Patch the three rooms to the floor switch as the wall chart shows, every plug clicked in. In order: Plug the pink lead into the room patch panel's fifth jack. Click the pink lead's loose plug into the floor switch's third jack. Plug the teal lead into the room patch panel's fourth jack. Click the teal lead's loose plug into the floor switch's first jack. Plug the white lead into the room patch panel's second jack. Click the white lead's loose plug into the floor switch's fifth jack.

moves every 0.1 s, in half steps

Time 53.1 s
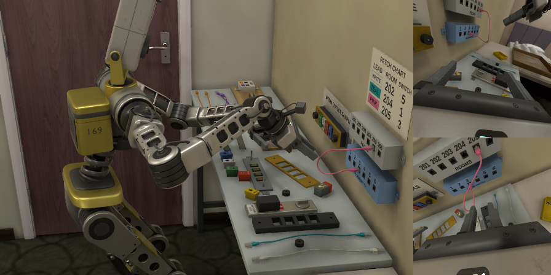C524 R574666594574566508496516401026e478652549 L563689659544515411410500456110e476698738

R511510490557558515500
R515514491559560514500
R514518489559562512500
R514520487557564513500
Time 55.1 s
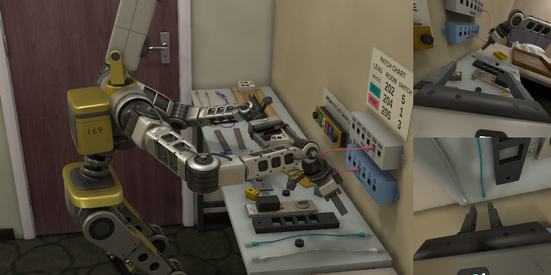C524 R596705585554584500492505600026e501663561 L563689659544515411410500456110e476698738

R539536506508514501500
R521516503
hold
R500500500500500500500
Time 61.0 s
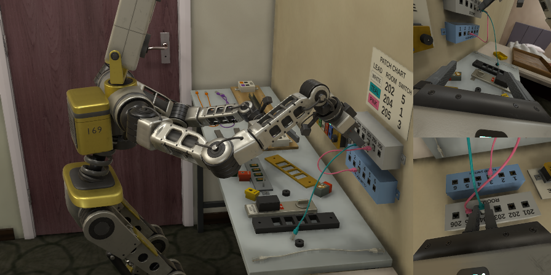C524 R606659597566573518474500597012e511657571 L562689658544515411410500456110e476698738

R510508500
R510510498
R510506496
R511504492
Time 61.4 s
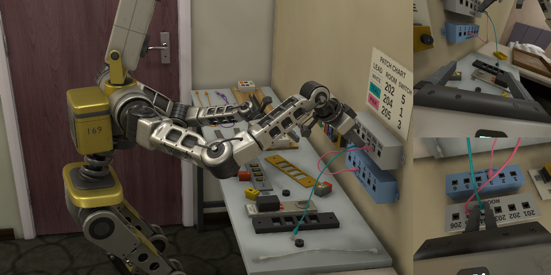C524 R606660597566573518474500596012e511657570 L562689659544515411410500456110e476698738

R511502490
R512502488
R512502488
hold
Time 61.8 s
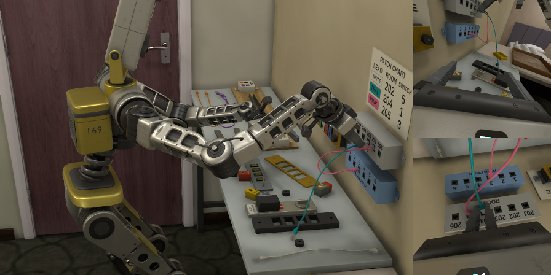C524 R606660597565573520472499596012e511657570 L562689659544515411410500456110e476698738

hold
R511502490497506496505
R509502492498508498500
R508500497
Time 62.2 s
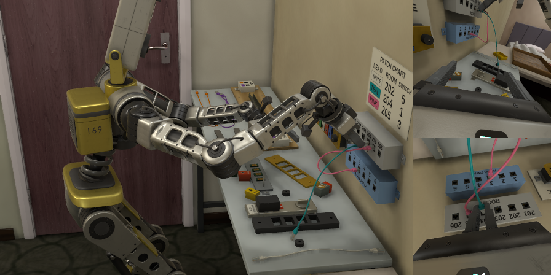C524 R606660597565574518474500597013e511657571 L563689659544515411410500456110e476698738

R506500501500508498500
R505498503500508500500
R503498508501508506500
R504496510502510510500
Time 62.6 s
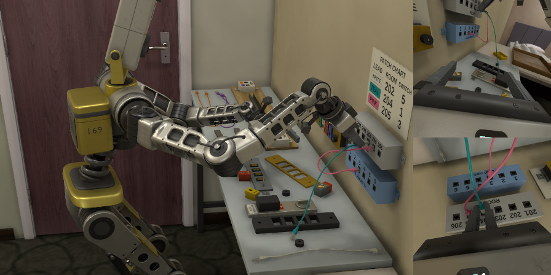C524 R606659598564576514480499598013e512656572 L563689658544515411410500456110e476698738

R504496510504510513500
R503498506505510517500
R500498502498508514500
R500500500489504508500
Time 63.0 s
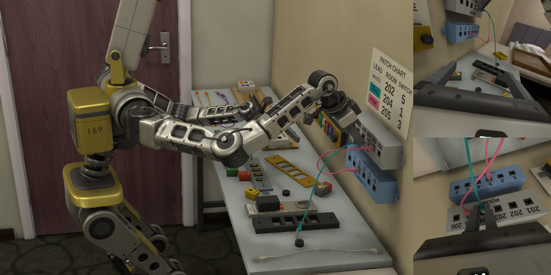C524 R607659598556582509487498599013e517653578 L563689659544515411410500456110e476698738

R500500500482502503500
R502500500480500499500
R502500500484500499500
R504500499
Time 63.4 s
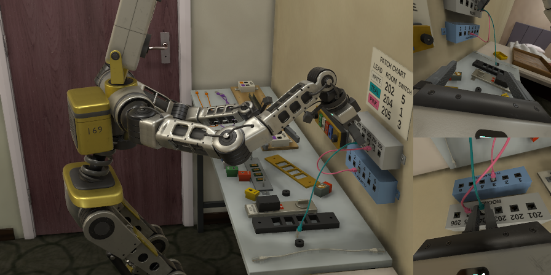C524 R607659598556583500487509599013e518652580 L563689659544515411410500456110e476698738

R508500501502500500500
R512498502510500500500
R514498502512500500500
R510498500510500500500
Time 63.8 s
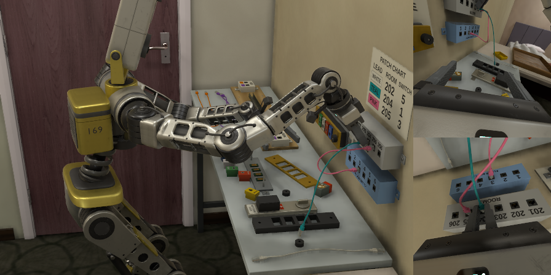C524 R609659598555583505487503599013e519652581 L563689659544515411410500456110e476698738

R510498500508500499500
R512500502504500499500
R516500501
R520500501
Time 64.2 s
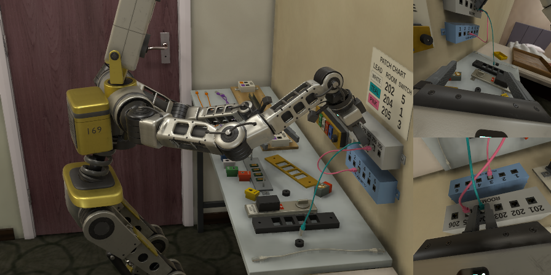C524 R609659598554584507487500599013e520651583 L562689658544515411410500456110e476698738

R504502499500500498500
hold
hold
hold
hold
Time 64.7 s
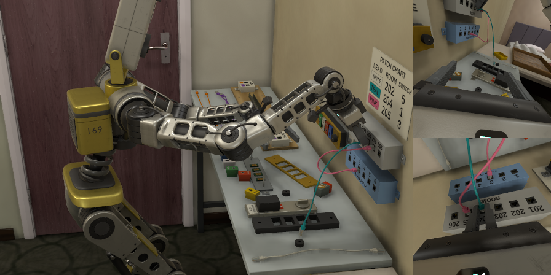C524 R609659598554584507487500599013e520651583 L563689659544515411410500456110e476698738

hold
R500500500499500496500
R494500499
hold
hold
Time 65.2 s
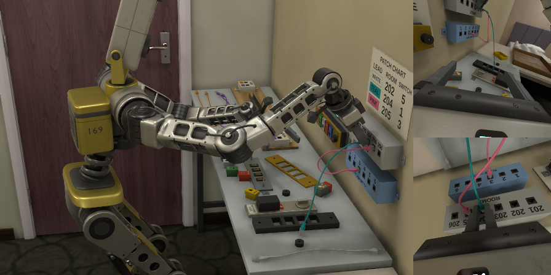C524 R609659598555583507487500599013e519652581 L563689659544515411410500456110e476698738

R494500499
hold
R494500499500500500513
R496500499
R502498500
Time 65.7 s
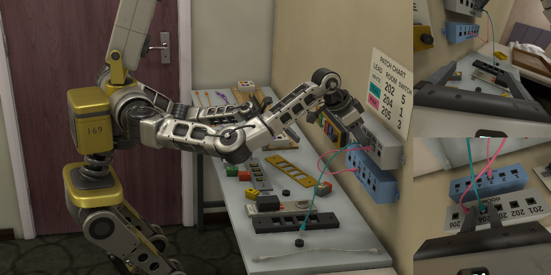C524 R608659598556583507487500599026e519652581 L563689659544515411410500456110e476698738

hold
hold
hold
R485484496
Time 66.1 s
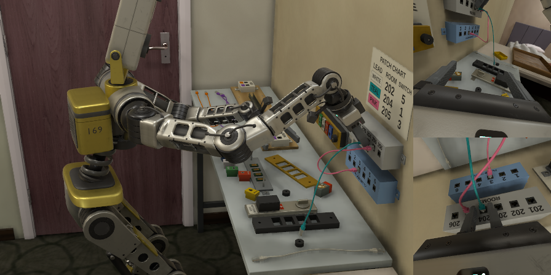C524 R609659598555583507487500599026e519652581 L563689659544515411410500456110e476698738

R467470495
R444464493
R425472490
R404486486
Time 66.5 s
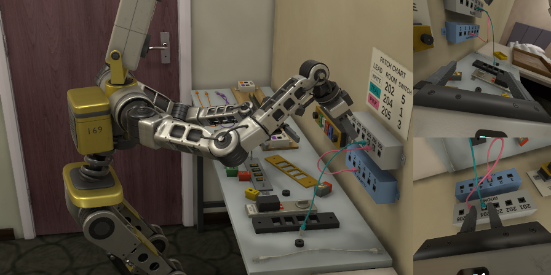C524 R598652597556583507487500599026e514652575 L563689659544515411410500456110e476698738

R390498484500500502503
R388512482501498504500
R393524481499496506500
R409548477498494512500
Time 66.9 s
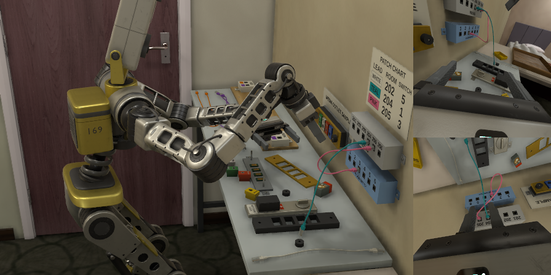C524 R575654593555583507486501599029e499655559 L563689659544515411410500456110e476698738

R425570474499492516500
R445592473497488519500
R459600474497488521500
R477598482499492516500
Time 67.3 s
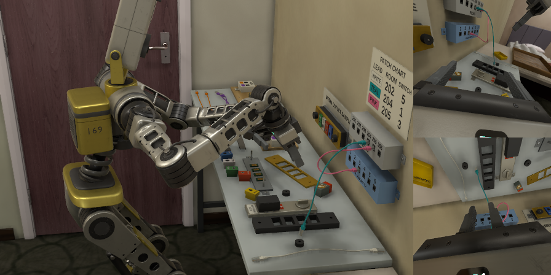C524 R562672588543590509479501598029e481652550 L563689659544515411410500456110e476698738

R490590489500494510500e470494489
R499586494e483498495
R506586499e491500497
R508586501
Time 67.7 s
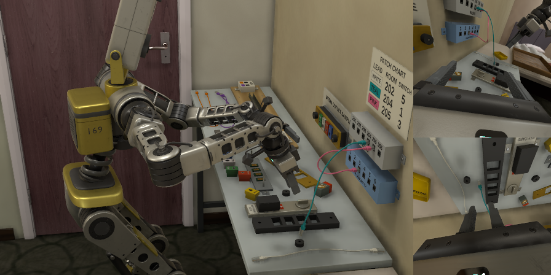C524 R561691586539592510476500597029e477651549 L563689659544515411410500456110e476698738

R508584501
R506570501
R506550501
R504526501
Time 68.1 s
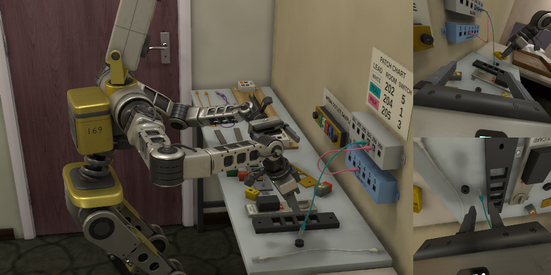C524 R563706587539592510476500597029e477651549 L563689659544515411410500456110e476698738

hold
hold
hold
hold
R506514501496500503497
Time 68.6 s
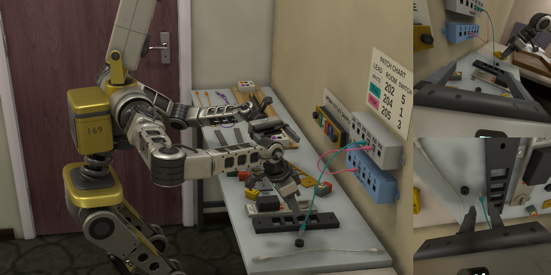C524 R563707587539592509476500597029e478651549 L563689659544515411410500456110e476698738

R514530502492498503496
R519542503490498504500
R520542501490500502500
R516538501492500501500
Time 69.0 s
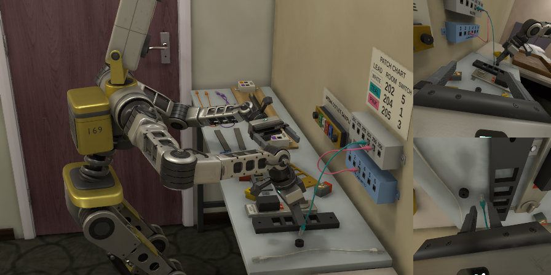C524 R567716587536593503476506597025e484655551 L563689659544515411410500456110e476698738

R514532502
R510526500
R508524501
R504514501
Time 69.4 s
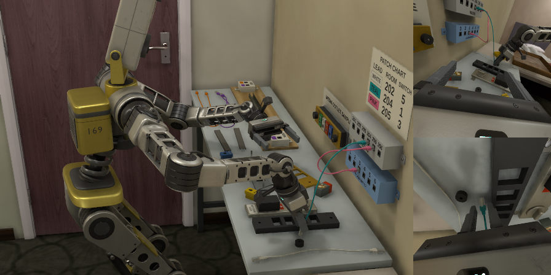C524 R569721587536593503475507597025e487657553 L563689659544515411410500456110e476698738

hold
hold
R500500500500500500495
hold
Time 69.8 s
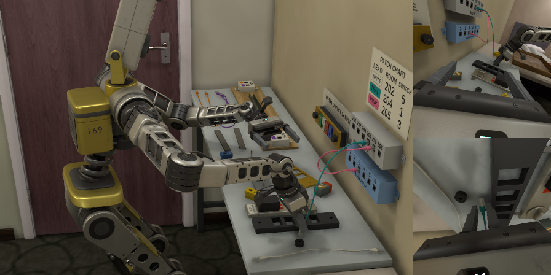C524 R570722587536593503475507597020e487657553 L563689659544515411410500456110e476698738

hold
hold
R500500500500500500480
hold
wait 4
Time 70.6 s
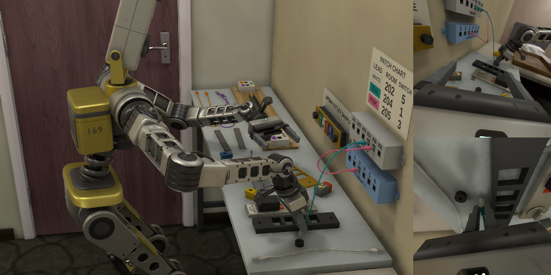C524 R570722587536593503475507597012e487657553 L563689659544515411410500456110e476698738

R500478500496492499500
R502456500493482497500
R505444507488466492500
R509448515482448487500
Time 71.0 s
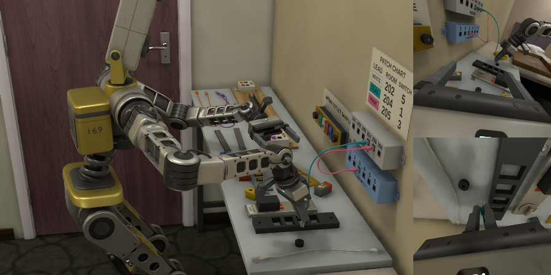C524 R570714588539592503463512592012e486656552 L563689659544515411410500456110e476698738

R513460520473434482500
R516470526470426479500
R517476530466424477500
R517478530463424476500
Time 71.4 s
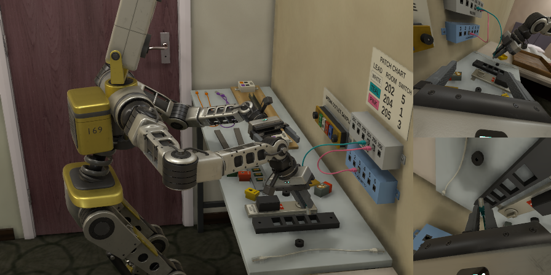C524 R574706594551586507424542549012e485655552 L563689659544515411410500456110e476698738

R517478530461426474500
R517476528459428474500
R517476530455430473500
R517476530453430471500
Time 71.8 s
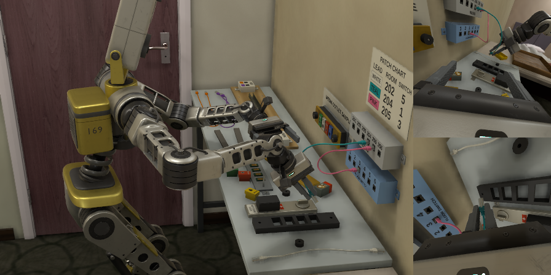C524 R577701600562577511423563489012e485655552 L563689659544515411410500456110e476698738

R517476530451432472500
R517476528451436472500
R515476530448438470500
R515474530444438469500
